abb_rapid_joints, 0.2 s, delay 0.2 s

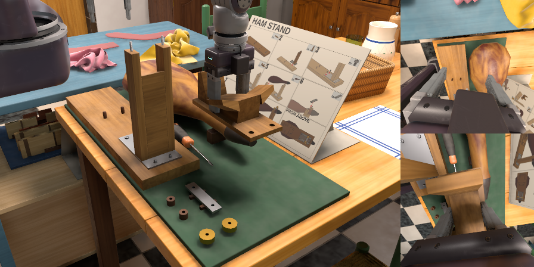R joints -6 41 34 82 0 23 98, 461 -146 942, 0 0 -100, 100 -2 0, 62. L joints 27 28 27 94 0 30 48, 413 364 1038, 0 0 -100, 96 -27 0, 94. Torso joints 851. Base. Camera -28 -763 1310, 48 72 -50, 83 -56 -1
T_ROB_R: MoveAbsJ [-6.4,40.5,34.4,82.4,-0.2,22.8,97.9], vmax, fine, tool0;
T_ROB_R: g_MoveTo 61.7;
T_ROB_L: MoveAbsJ [26.6,28.2,26.9,94.4,-0.2,30.3,47.6], vmax, fine, tool0;
T_ROB_L: g_MoveTo 93.7;
Set_torso [851.5];
Set_base [0.0,0.0,0.0];

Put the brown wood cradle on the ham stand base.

T_ROB_R: MoveAbsJ [-6.1,40.4,34.3,82.5,-0.2,22.9,97.6], vmax, fine, tool0;
T_ROB_R: g_MoveTo 51.9;
T_ROB_L: MoveAbsJ [26.3,27.9,27.0,94.7,-0.3,30.2,47.9], vmax, fine, tool0;
Set_base [4.1,106.0,-0.6];
